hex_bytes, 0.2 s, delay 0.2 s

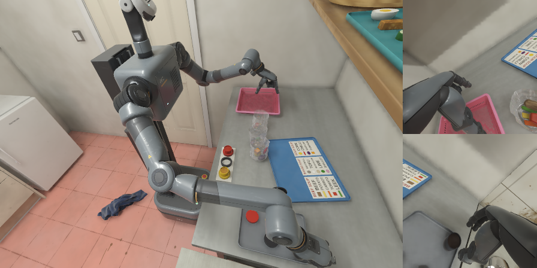R 241 688 150, 0 100 0, 95 0 -30, 53, tips 17 12 124, 27 81 125, 6 82 124, -13 40 67. L 311 592 924, 0 100 0, -100 0 8, 69, tips 17 13 122, 29 -101 125, 6 -44 75, -13 -40 66. Base. Camera 780, -9 69 72, 99 13 0

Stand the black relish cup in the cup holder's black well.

83E7EF87680080080072F800800800800800800800800800800800800800800800800800800476800800800800800800800800800800800800800800800
